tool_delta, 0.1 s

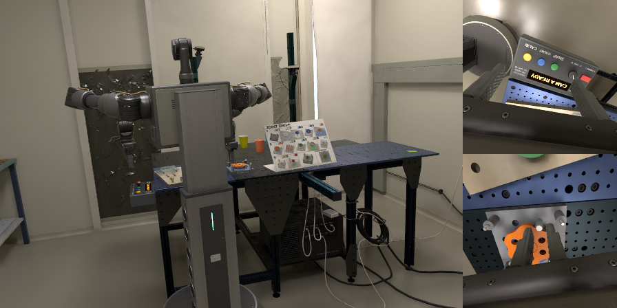R -35 505 2228, 0 100 0, -37 0 93, 21. L -582 426 1967, 0 100 0, -36 0 93, 102. Base. Camera 574, -1 20 98, 100 7 0

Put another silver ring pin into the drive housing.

R527491472500500500500 L500500500 B500500500
